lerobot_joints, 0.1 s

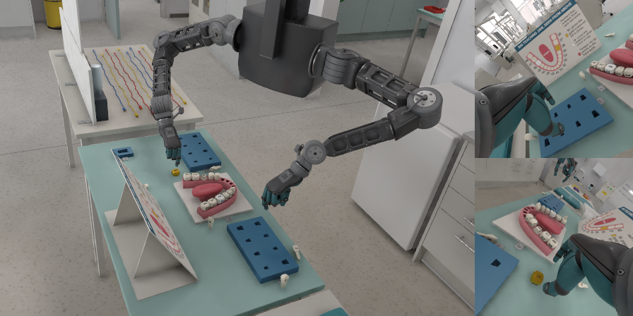R joints -7 68 -32 121 67 -38 -29, 340 -235 80, 0 0 -100, 47 88 0, 33, tips 15 14 124, 15 79 125, 7 44 74, -10 40 66. L joints 92 81 -125 129 -138 33 -139, 413 272 172, 0 1 -100, -87 49 0, 28, tips 15 -17 124, 15 -77 125, 6 -43 74, -10 -40 66. Torso joints 469. Base. Camera 1443 750 1082, -71 -44 -55, -58 81 9
{"right_j1.pos": -6.6, "right_j2.pos": 67.9, "right_j3.pos": -32.3, "right_j4.pos": 121.3, "right_j5.pos": 67.1, "right_j6.pos": -38.0, "right_j7.pos": -29.4, "right_grip.pos": 34, "right_thumb_x.pos": 14.7, "right_thumb_y.pos": 13.9, "right_thumb_z.pos": 124.1, "right_index_x.pos": 15.0, "right_index_y.pos": 79.4, "right_index_z.pos": 125.4, "right_middle_x.pos": 6.6, "right_middle_y.pos": 43.9, "right_middle_z.pos": 73.7, "right_ring_x.pos": -10.1, "right_ring_y.pos": 40.5, "right_ring_z.pos": 66.2, "left_j1.pos": 92.4, "left_j2.pos": 81.3, "left_j3.pos": -125.3, "left_j4.pos": 128.7, "left_j5.pos": -138.1, "left_j6.pos": 32.7, "left_j7.pos": -138.9, "left_grip.pos": 29, "left_thumb_x.pos": 15.1, "left_thumb_y.pos": -16.9, "left_thumb_z.pos": 124.4, "left_index_x.pos": 15.3, "left_index_y.pos": -76.8, "left_index_z.pos": 125.3, "left_middle_x.pos": 6.2, "left_middle_y.pos": -43.1, "left_middle_z.pos": 73.8, "left_ring_x.pos": -9.9, "left_ring_y.pos": -40.4, "left_ring_z.pos": 65.7, "t1.pos": 469.3, "forward.pos": 0.0, "left.pos": 0.0, "turn_left.pos": 0.0}

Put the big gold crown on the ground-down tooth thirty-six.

{"right_j1.pos": -6.8, "right_j2.pos": 65.1, "right_j3.pos": -34.7, "right_j4.pos": 117.9, "right_j5.pos": 66.6, "right_j6.pos": -36.2, "right_j7.pos": -34.0, "right_grip.pos": 28, "right_thumb_x.pos": 14.7, "right_thumb_y.pos": 19.9, "right_thumb_z.pos": 124.2, "right_index_x.pos": 15.0, "right_index_y.pos": 74.4, "right_index_z.pos": 125.4, "right_middle_x.pos": 6.6, "right_middle_y.pos": 44.2, "right_middle_z.pos": 72.9, "right_ring_x.pos": -10.1, "right_ring_y.pos": 40.5, "right_ring_z.pos": 65.2, "left_j1.pos": 92.4, "left_j2.pos": 81.3, "left_j3.pos": -125.3, "left_j4.pos": 128.7, "left_j5.pos": -138.1, "left_j6.pos": 32.7, "left_j7.pos": -138.9, "left_grip.pos": 29, "left_thumb_x.pos": 15.3, "left_thumb_y.pos": -17.3, "left_thumb_z.pos": 124.4, "left_index_x.pos": 15.4, "left_index_y.pos": -77.0, "left_index_z.pos": 125.3, "left_middle_x.pos": 6.2, "left_middle_y.pos": -43.1, "left_middle_z.pos": 73.9, "left_ring_x.pos": -9.9, "left_ring_y.pos": -40.4, "left_ring_z.pos": 65.8, "t1.pos": 469.3, "forward.pos": 0.0, "left.pos": 0.0, "turn_left.pos": 0.0}
